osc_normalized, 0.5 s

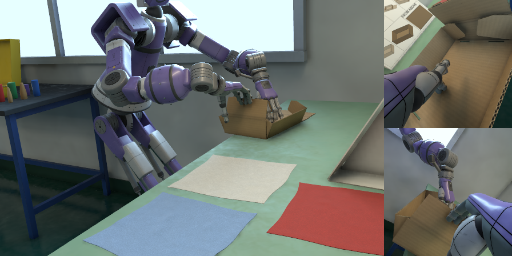R 526 -199 902, 8 38 -92, 19 90 39, 89, tips 16 -6 124, 21 96 127, 4 99 125, -13 100 122. L 542 30 821, -4 5 -100, -73 68 7, 0, tips 55 -104 74, 19 -105 124, 4 -107 126, -15 -130 113. Base. Camera 1123 -1445 1228, -51 82 -27, 86 51 -8

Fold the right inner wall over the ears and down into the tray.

[0.026, 0.119, -0.020, 0.040, -0.006, -0.004, -0.23, -0.003, 0.075, 0.000, -0.001, -0.067, -0.001, 0.001, -0.071, -0.002, 0.000, -0.067, 0.000, -0.002, -0.001, 0.000, 0.000, 0.000, 0.000, 1.00, 0.000, 0.000, 0.000, 0.000, 0.000, 0.000, -0.011, 0.000, 0.000, 0.000, 0.000, 0.000, 0.000, 0.000, 0.000]
